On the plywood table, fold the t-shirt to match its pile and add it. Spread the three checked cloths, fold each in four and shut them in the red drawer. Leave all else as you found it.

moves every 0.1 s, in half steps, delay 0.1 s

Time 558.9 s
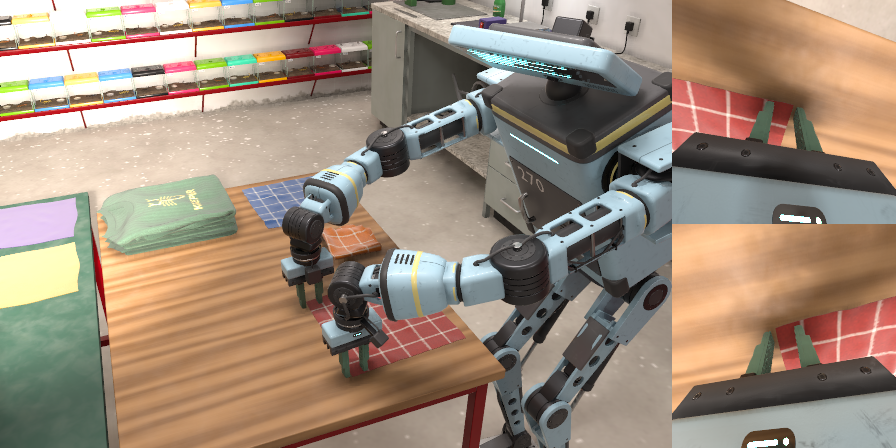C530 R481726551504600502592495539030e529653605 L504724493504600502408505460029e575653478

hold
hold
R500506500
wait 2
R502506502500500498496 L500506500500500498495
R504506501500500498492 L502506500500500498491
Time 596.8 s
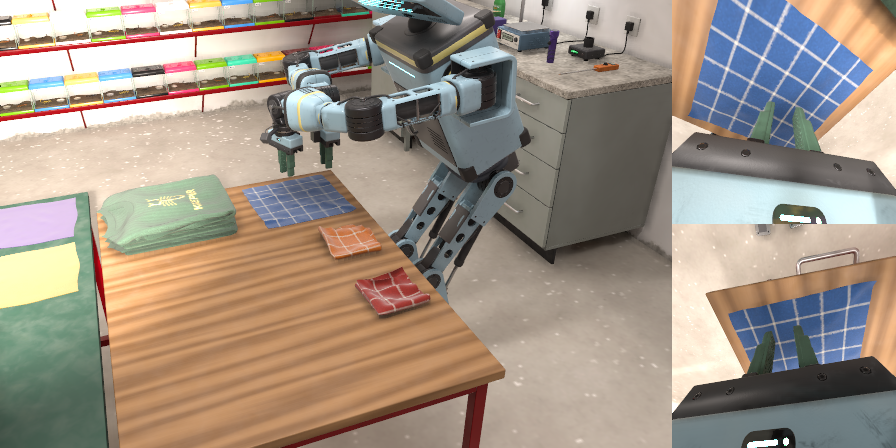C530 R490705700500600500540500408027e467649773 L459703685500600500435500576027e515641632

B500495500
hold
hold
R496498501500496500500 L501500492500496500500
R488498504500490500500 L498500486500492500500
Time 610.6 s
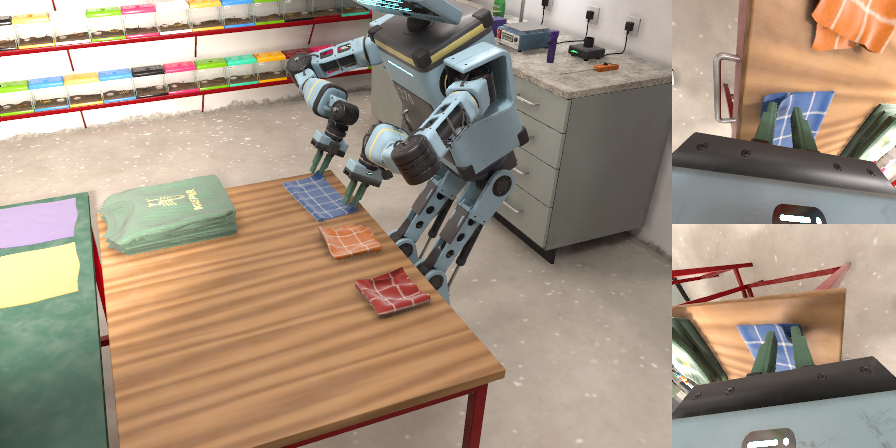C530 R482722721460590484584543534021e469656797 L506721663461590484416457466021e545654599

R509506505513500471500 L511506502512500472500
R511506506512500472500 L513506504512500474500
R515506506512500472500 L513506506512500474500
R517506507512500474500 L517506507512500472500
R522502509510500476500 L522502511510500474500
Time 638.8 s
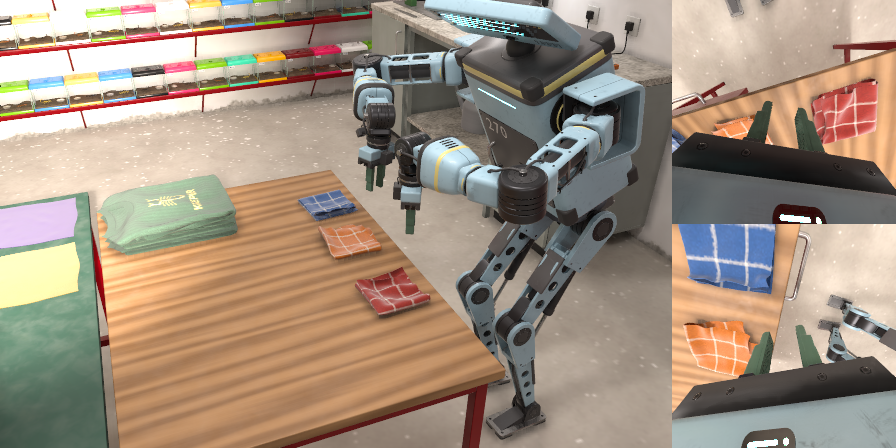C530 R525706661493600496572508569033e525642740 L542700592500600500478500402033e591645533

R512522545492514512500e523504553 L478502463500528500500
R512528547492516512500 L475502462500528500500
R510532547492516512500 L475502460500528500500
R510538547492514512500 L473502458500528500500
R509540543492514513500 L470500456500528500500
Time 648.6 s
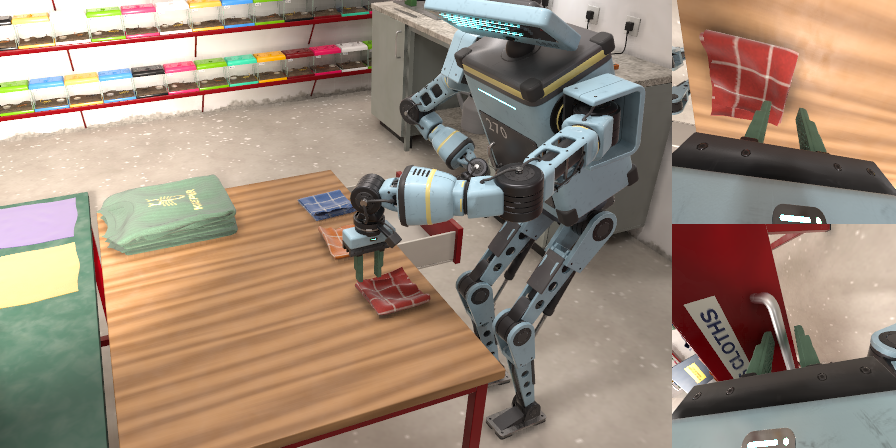C530 R576757703431567474563574523030e568683767 L514708552500600500408500462036e589645535

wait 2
R513492504500500502500
R526484510500500502503
R537474514499500504500e529500515
R535464514497500507500e532494521
R521454515493494509500e521480527
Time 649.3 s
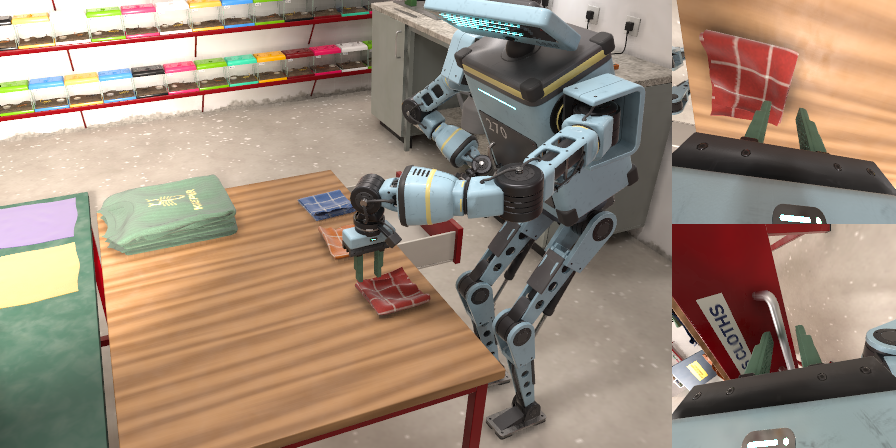C530 R582752705429565474561576523033e573683770 L514708552500600500408500462036e589645535

R501448516488488514500e508460535
R488446522487484516500
R483444529487482516500
R479446532486482514500e502420546
R477448532488484512503e505416544
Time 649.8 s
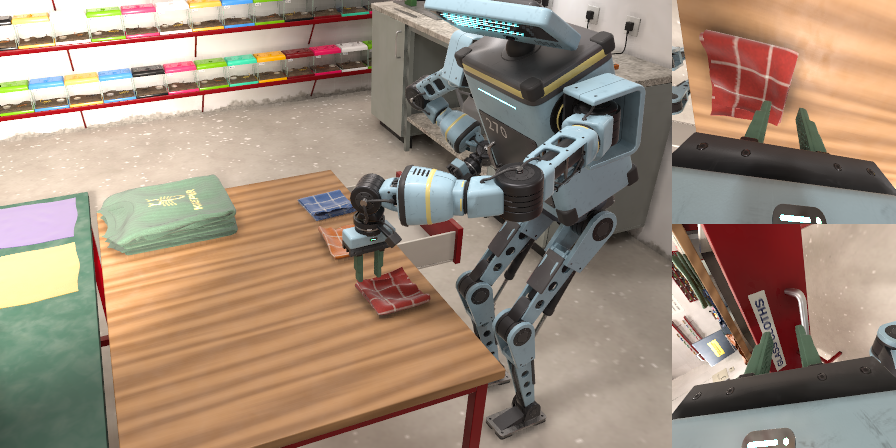C530 R581738711426552458548585521033e574667781 L514708552500600500408500462036e589645535

R468452528491486506500
R453456524494488501500
R440460520498488498500
R435464513498488498500
R434468503496488499500
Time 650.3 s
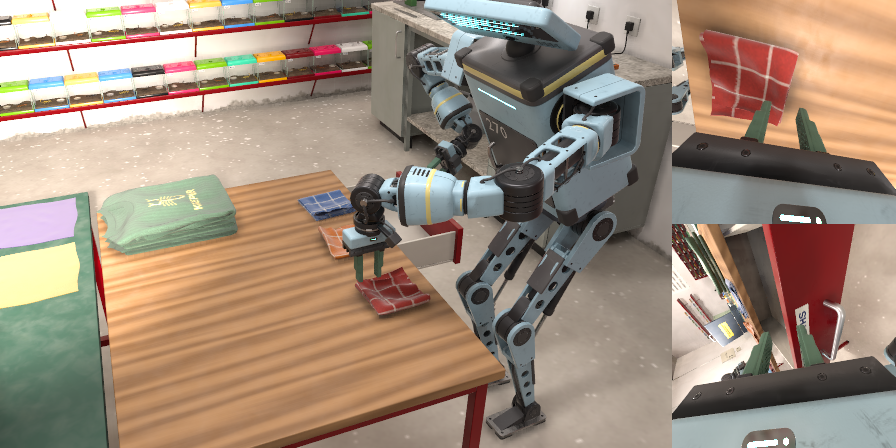C530 R569726718430548446543588521036e575641789 L514708552500600500408500462036e589645535

R434472495497488496500
R433478487505494491500
R434486481510502488500
R433490475514504486500
R429492473513504484500
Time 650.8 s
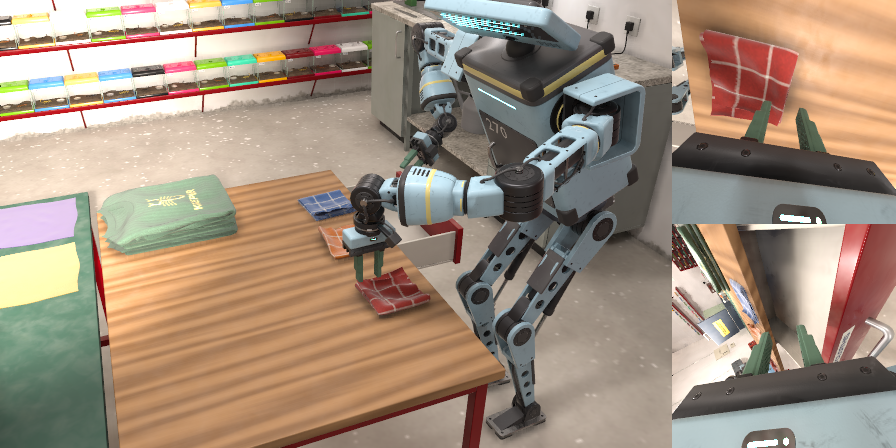C530 R551720715437554445549583526036e578628790 L514708552500600500408500462036e589645535

R433494473512504484500
R439494474512506484500
R447494476513506484500
R456494479513506484500e476508490
R466496481513506484500e472508490
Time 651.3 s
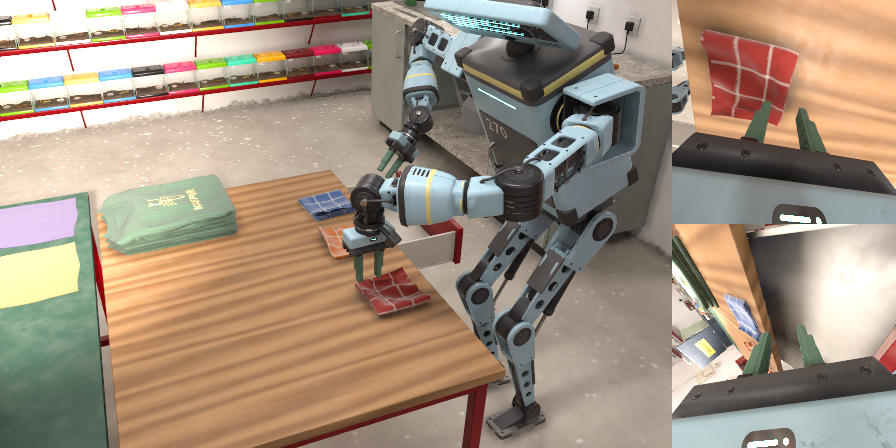C530 R533718708444569454561572533036e574629789 L514708552500600500408500462036e589645535

R478496488515506479500e481512493 Le502500500
R484494490517506479500
R490492489517506479500
R498494486516506477500
R500492486516506477500
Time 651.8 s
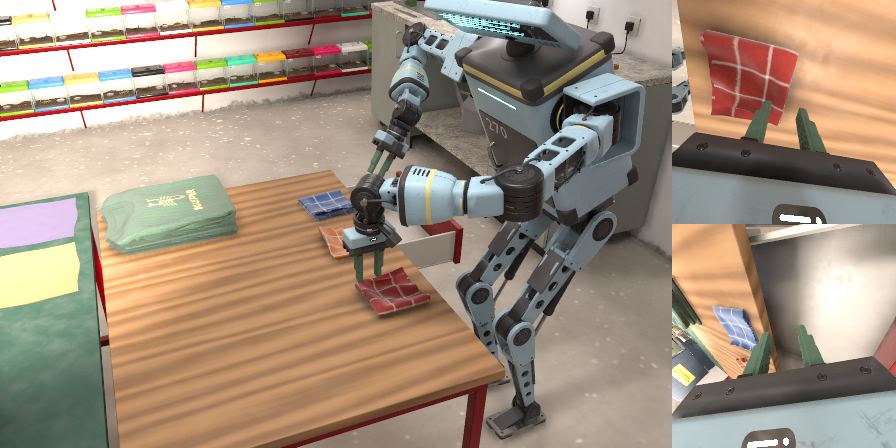C530 R528716704456584468575554538036e569635787 L514708552500600500408500462036e589645535

R504492485516506477500
R504492485516506477500
R506492485516506477500
R508490487515506479500
R508492488513504484500
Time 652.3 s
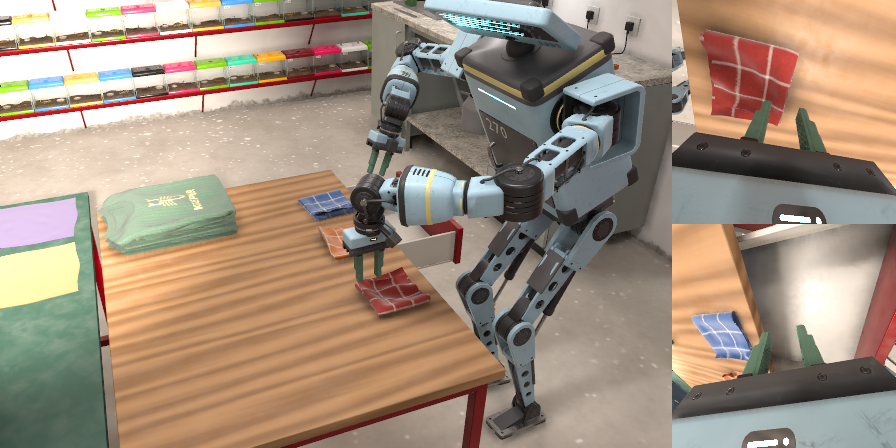C530 R529714700474595483586531540036e562647782 L514708552500600500408500462036e589645535

R507494491510504488500
R503496493507502491500
hold
hold
hold
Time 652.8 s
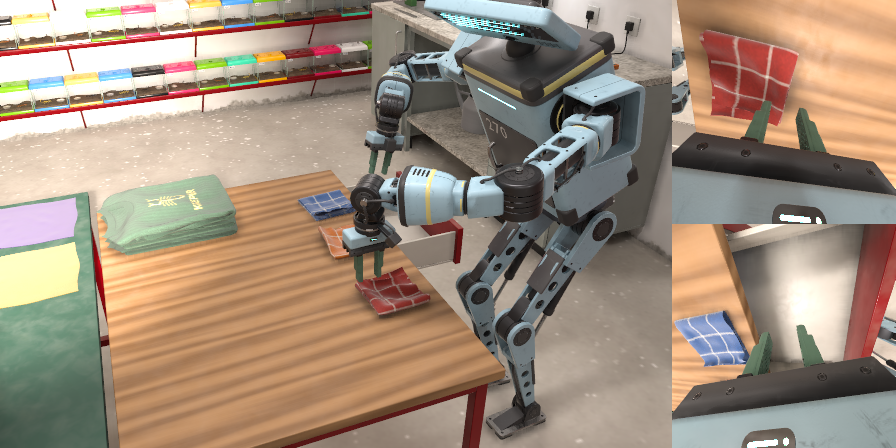C530 R530713698482598490589520540036e558652779 L514708552500600500408500462036e589645535

R491496493
R479492483502500498503
R463486474503500493500
R452484467505502493503
R445484463505500493500
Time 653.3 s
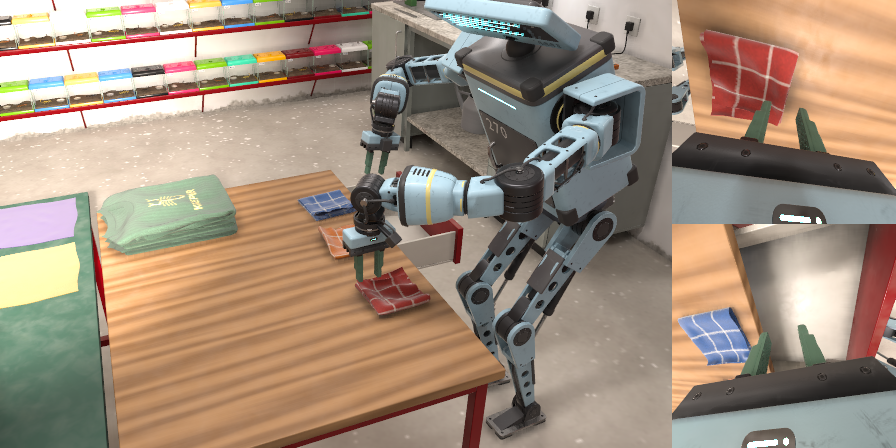C530 R525711694485599491590517541041e552658772 L514708552500600500408500462036e589645535

R441486461507500491500
R439490462507500491500
R440494459505500493503
R439498462505500493500
R439500462503500495500
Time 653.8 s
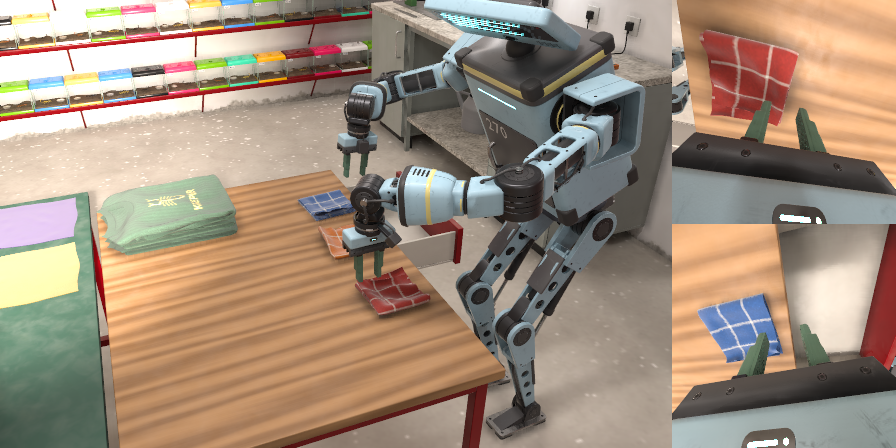C530 R508708684493600496591508541044e539665754 L514708552500600500408500462036e589645535

R439504462501500496500
R439506462501500496500
R437510462502502498500
R437514462502502498503
R441518465502500498500
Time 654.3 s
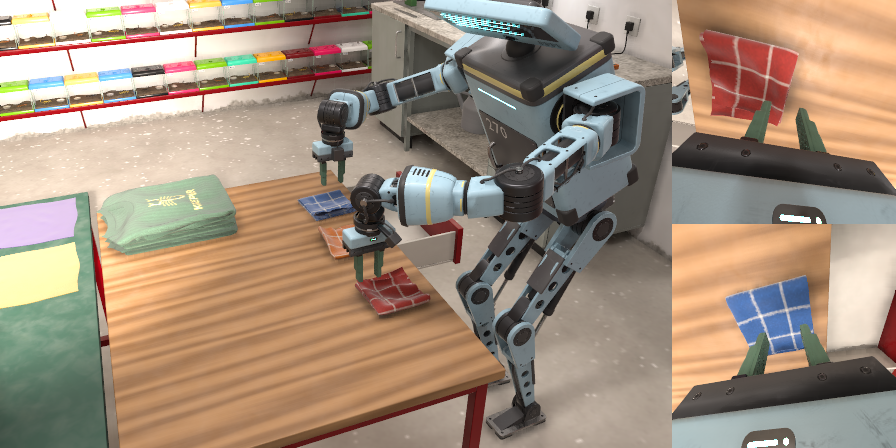C530 R491710673498600499591502541044e531666737 L514708552500600500408500462036e589645535

R446518468502500498500
R455514475502500500500
R469512483502500500500
R485506492
hold
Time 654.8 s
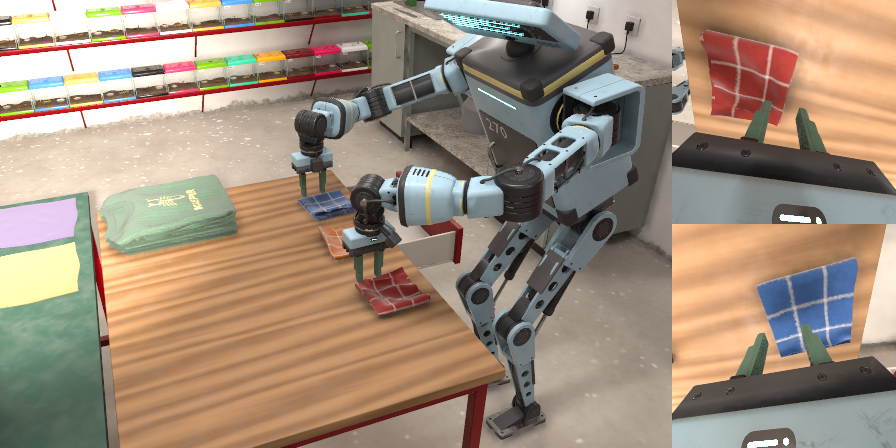C530 R479714666501600500591499541047e528665725 L514708552500600500408500462036e589645535

hold
hold
R498508500500500498500
R498514500501498496500
R498522500503498493500
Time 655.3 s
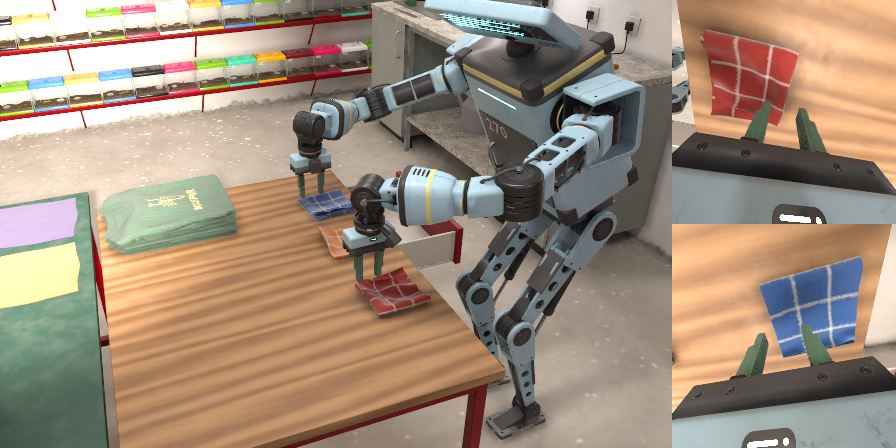C530 R479715667501600500591499541047e528665725 L514708552500600500408500462036e589645535

R496526499503498493500
R498528498503498493500
R500528500503498495500
R500530500
R500528500
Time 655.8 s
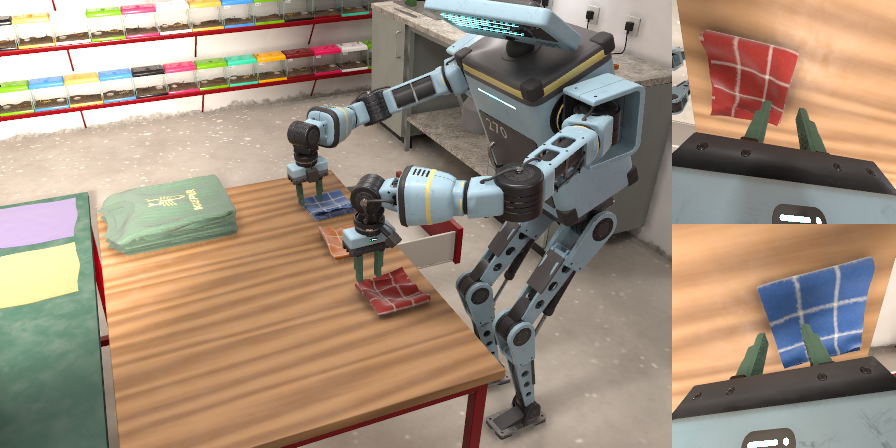C530 R478722666507600503590493543047e528667721 L514708552500600500408500462036e589645535

R500524500
R500518500
hold
R500506500
hold
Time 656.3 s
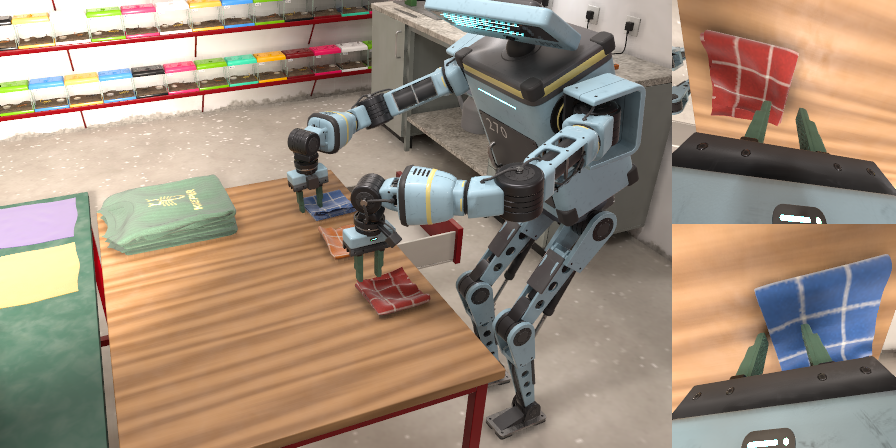C530 R478726667506600503590493543047e528668720 L514708552500600500408500462036e589645535

hold
R502506502500500498496
R504506501502500498491
R507506503
R509506503502500498492
R509506505501500496500
R507506505501500496497
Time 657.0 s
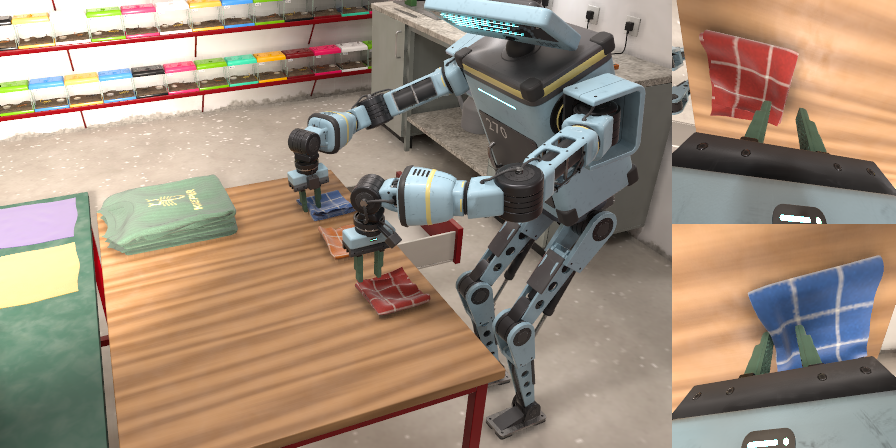C530 R479726667507600504590492543031e528669720 L514708552500600500408500462036e589645535

R507506505501500496500
R507506505501500496493
R509506505503500495500
R507506505503500495496
R509506505503500493500
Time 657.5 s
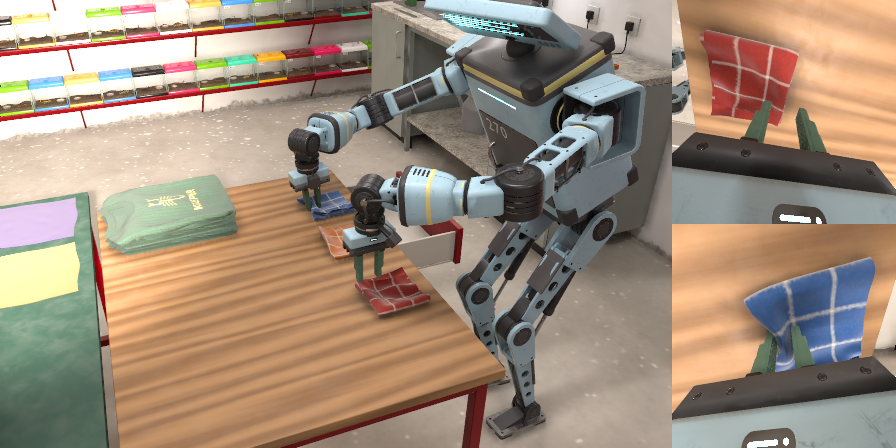C530 R481726668510599505590489542018e528668720 L514708552500600500408500462036e589645535

R507506503503500493500 L500500500
R507506503
hold
hold
hold
R507506505501500496491
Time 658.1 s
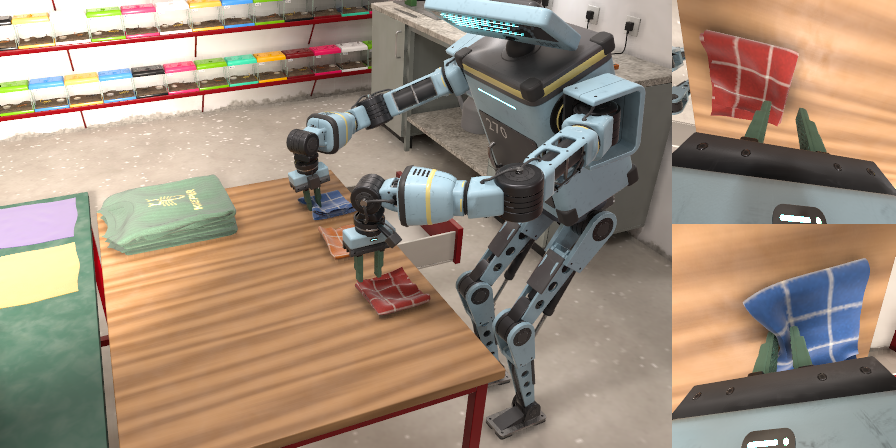C530 R481726668512599506590486542018e528668719 L514708552500600500408500462036e589645535

R509506505501500496491
R509506505502500498492
R507506503502500498494
R505506503502500498495
hold
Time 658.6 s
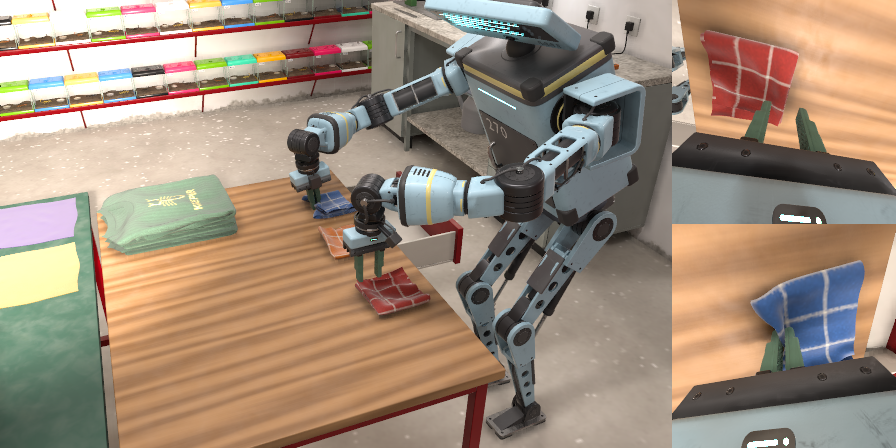C530 R482726668514599507589485542005e528668720 L514708552500600500408500462036e589645535

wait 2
R502500502
R504492501
R504482501
R507474503
R507472505498500502500
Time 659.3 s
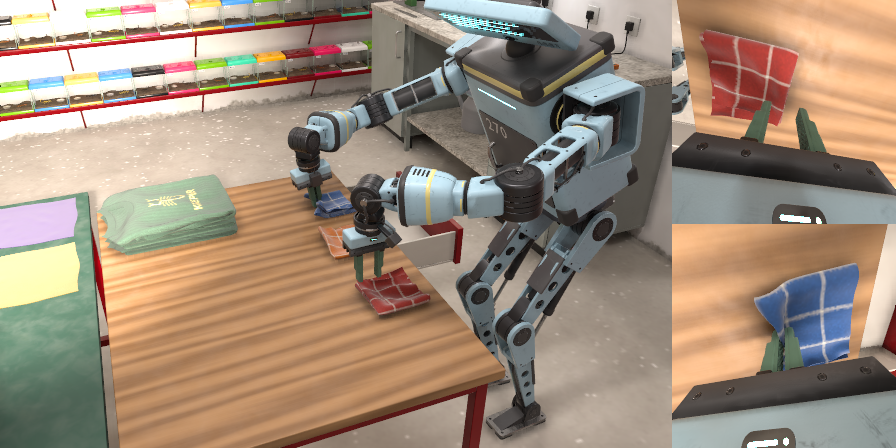C530 R483722669514599507589484542005e528668721 L514708552500600500408500462036e589645535

R507474505499500504500e498488523
R509474505499500504500
R511474504497500505500
R509480505
R507488505498500502500
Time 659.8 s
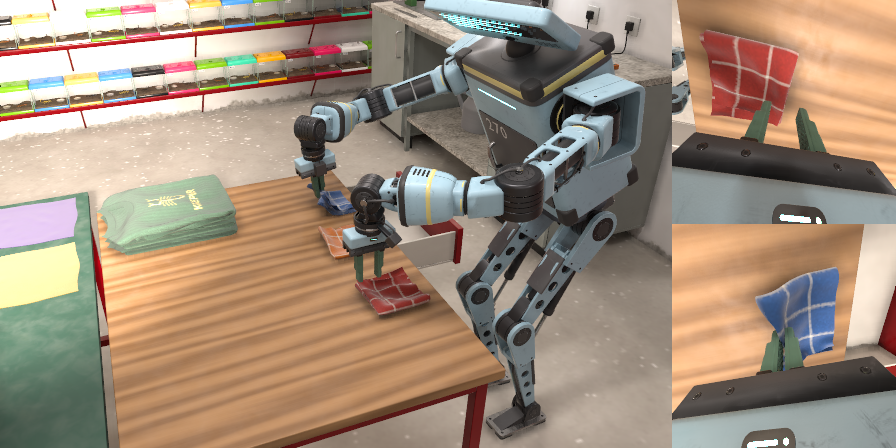C530 R486716670510599505590489542005e528666728 L514708552500600500408500462036e589645535

R504494501
hold
hold
R504492501
R511482506502500498500
R518470509502502498500e497482517
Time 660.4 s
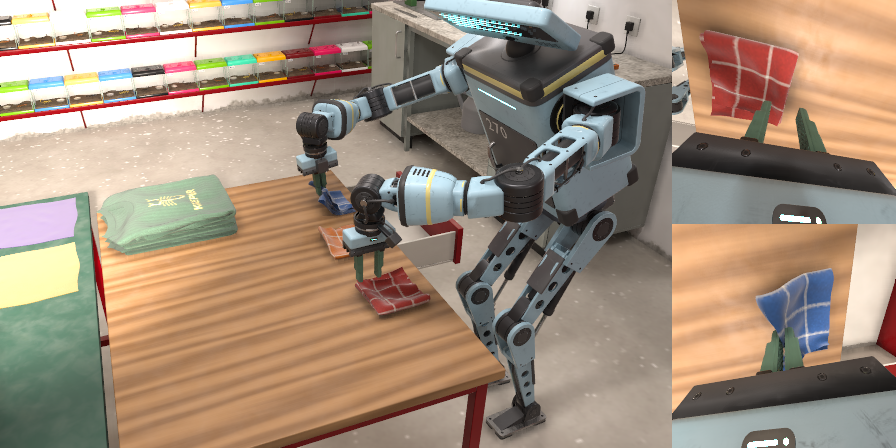C530 R487714671510599504590489542005e528665729 L514708552500600500408500462036e589645535

R524462510502504498500e494470523
R527460514502506498500e495468529
R531464513501506496500e497468529
R530470511501510496500e498470527
R530476509501516496500e500474526
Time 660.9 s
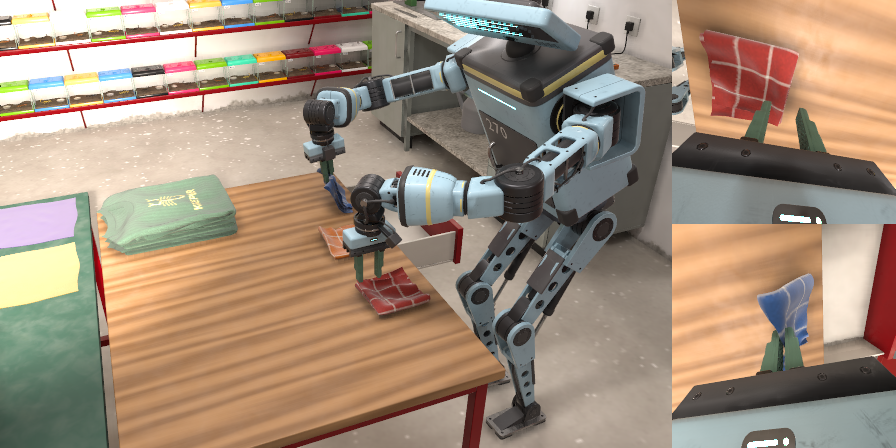C530 R494704674512599505592487537005e527657737 L514708552500600500408500462036e589645535

R532482509499520494500e504484526
R532482509499522496500e504482526
R532484509501522496500e504478526
R532486509501524496500
R532486509499524496500
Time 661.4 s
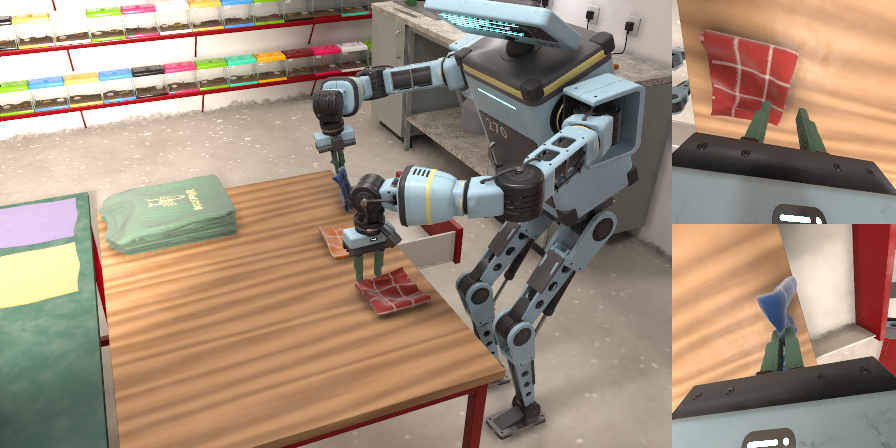C530 R503699676516599503597483519005e529652743 L514708552500600500408500462036e589645535

R532488507499524494500
R530490507501524496500
R529494505501522496500
R529496505499522496500
R529498505499524496500
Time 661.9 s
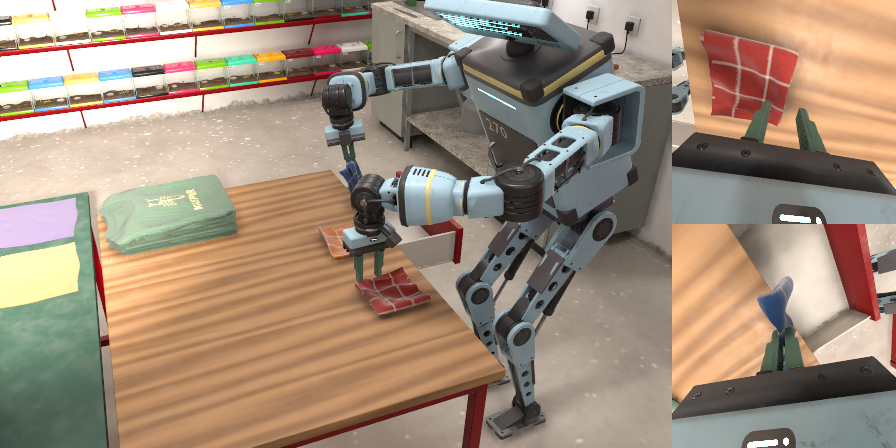C530 R510696678520598500598480499005e531652748 L514708552500600500408500462036e589645535

R527500506499524496500
R527500504500524498500
R527500502500524498500
R527502502497524496500
R529502501497524496500
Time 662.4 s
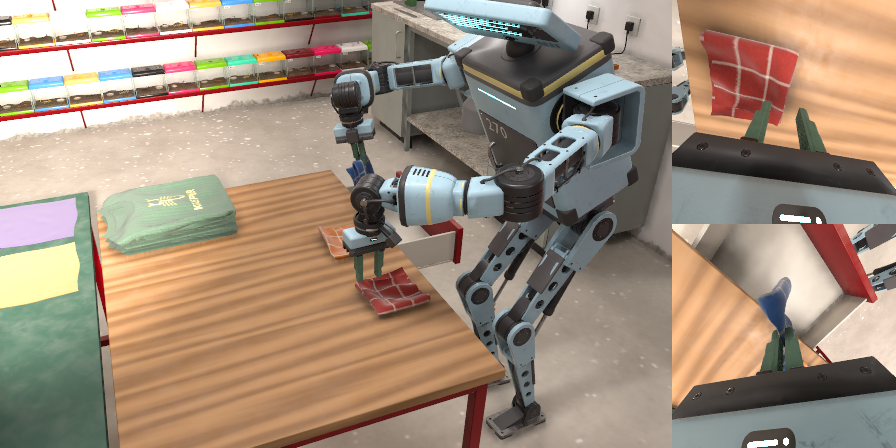C530 R519696679521597494594478475005e534653754 L514708552500600500408500462036e589645535

R527502504500524498500
R527502502500524498500
R526502500498524498500
R524502500498524498500
R524502500499524496500e512494520
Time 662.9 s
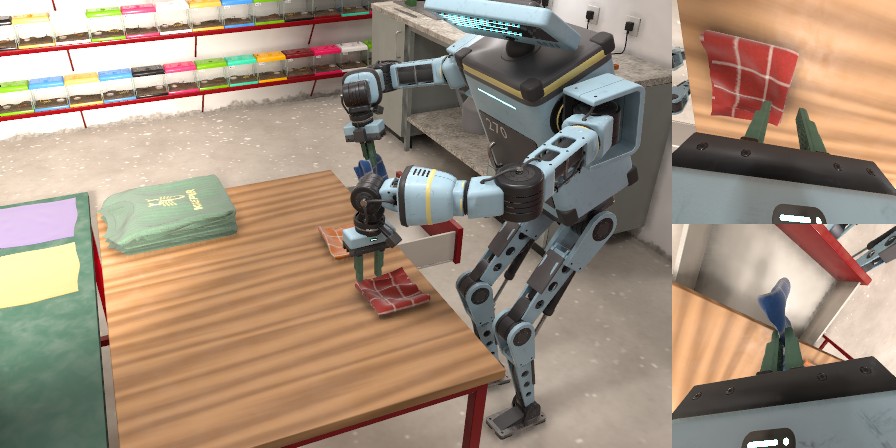C530 R526697679521597488586476455005e538653759 L514708552500600500408500462036e589645535

R522504500499524496500
R520504499498524498500
R520504497498524498500
R518504497500524498500
R516504497500524498500
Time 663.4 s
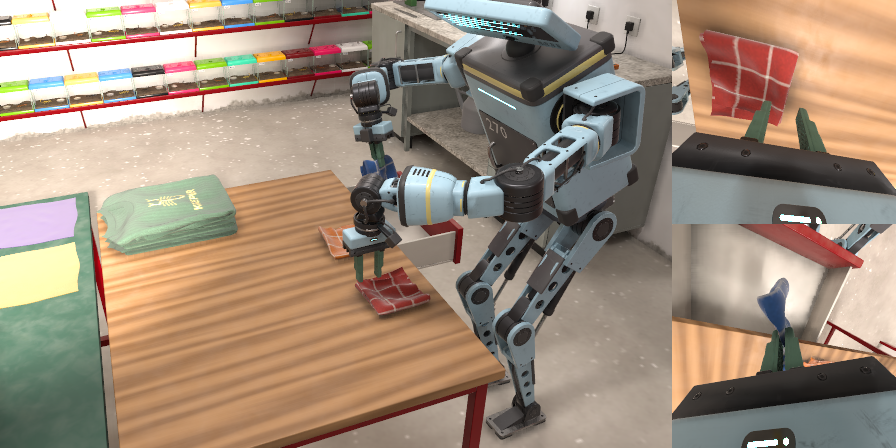C530 R532698679520596482573473437005e541653763 L514708552500600500408500462036e589645535

R513506496498522498500
R511512494495522497500
R511520494495524497500
R509530494498524498500
R509538494498524498500
